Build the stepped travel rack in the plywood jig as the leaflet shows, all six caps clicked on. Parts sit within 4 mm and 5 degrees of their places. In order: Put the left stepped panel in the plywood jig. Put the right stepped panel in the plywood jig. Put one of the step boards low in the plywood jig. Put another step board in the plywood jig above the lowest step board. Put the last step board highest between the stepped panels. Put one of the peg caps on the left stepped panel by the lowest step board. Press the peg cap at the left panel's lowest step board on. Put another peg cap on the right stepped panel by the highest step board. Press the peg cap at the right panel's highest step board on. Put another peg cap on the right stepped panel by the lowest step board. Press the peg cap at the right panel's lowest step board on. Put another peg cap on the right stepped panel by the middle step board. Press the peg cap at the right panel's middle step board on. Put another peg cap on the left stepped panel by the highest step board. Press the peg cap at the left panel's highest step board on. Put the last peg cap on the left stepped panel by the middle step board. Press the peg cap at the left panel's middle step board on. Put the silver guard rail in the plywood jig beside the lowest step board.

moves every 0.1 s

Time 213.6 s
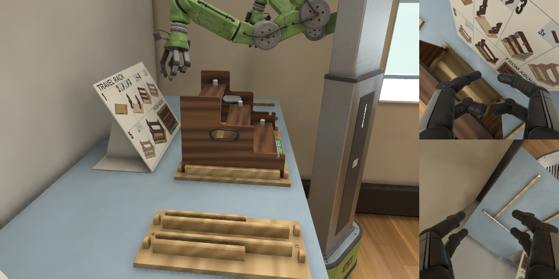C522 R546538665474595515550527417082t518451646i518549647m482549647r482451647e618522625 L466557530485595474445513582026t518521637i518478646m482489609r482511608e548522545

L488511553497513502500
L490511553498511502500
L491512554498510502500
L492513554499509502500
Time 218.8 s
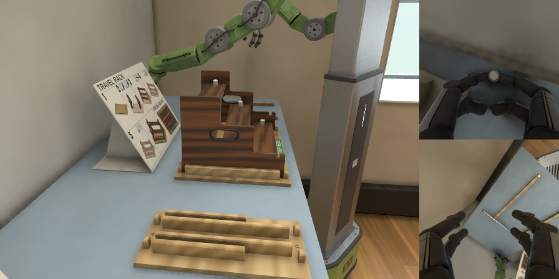C522 R545538665474595515550527417082t518451646i518549647m482549647r482451647e618522624 L416611579457587476477515596013t519523636i518493642m482489609r482511608e510528567

L512470506
L522470511
L528471515
L530471518
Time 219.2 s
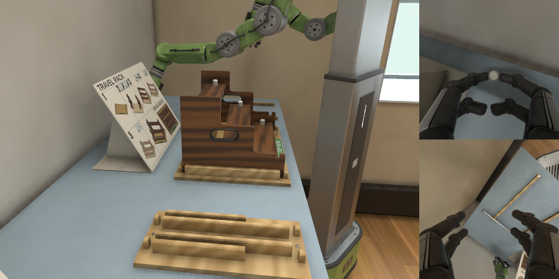C522 R546538665474595515550527417082t518451646i518549647m482549647r482451647e618522624 L425599584456587477478515596013t519522636i518493642m482489609r482511608e520532566

L532471521
L534469522
L531464517
L527458511500501499500
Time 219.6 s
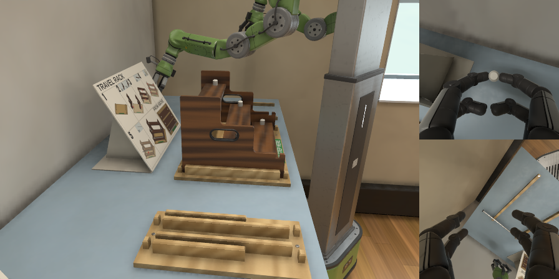C522 R546538665474595515550527417082t518451646i518549647m482549647r482451647e618522625 L438585592456587477478515596013t519522636i518493642m482489609r482511608e530533566

L519453501500502499500
L513450493500502499500
L510449489500502499500
L509449488501502499500
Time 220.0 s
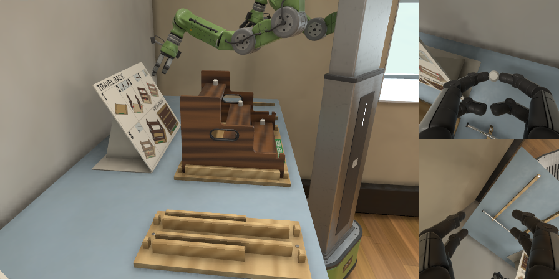C522 R546538665474595515550527417082t518451646i518549647m482549647r482451647e618522625 L444562589455587480482513598013t519522636i518493642m482489609r482511608e535528563

L509450488501502500500
L508451489500502500500
L507459491500502499500
L506469493
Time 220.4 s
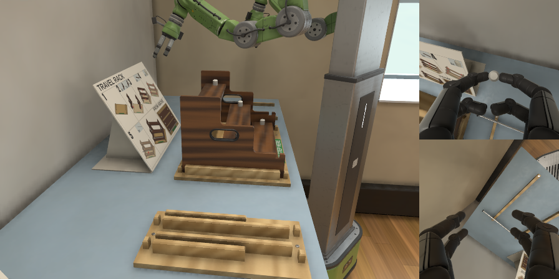C522 R546538665474595515550527417082t518451646i518549647m482549647r482451647e618522625 L446546586455587483485512598013t519522636i518493642m482489609r482511608e536523562

L503483495
L501494498500500500500
hold
hold
